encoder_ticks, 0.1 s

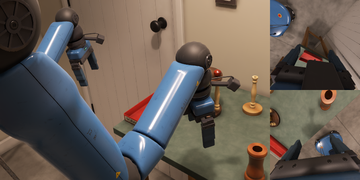R joints -16 13 102 1 -108 -139, 514 -90 169, 13 5 -99, -42 -90 -10, 94. L joints 30 11 106 6 -110 98, 461 412 168, 14 -2 -99, 81 58 10, 94. Torso joints 787. Base. Camera 25 -558 718, 46 72 -52, 79 -60 -12
1867,2199,3211,2054,824,469,94,2389,2169,3252,2112,798,3161,94,787,0,0,2048

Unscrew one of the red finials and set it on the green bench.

1866,2198,3212,2053,824,470,94,2390,2169,3252,2112,797,3161,94,787,29,40,2048
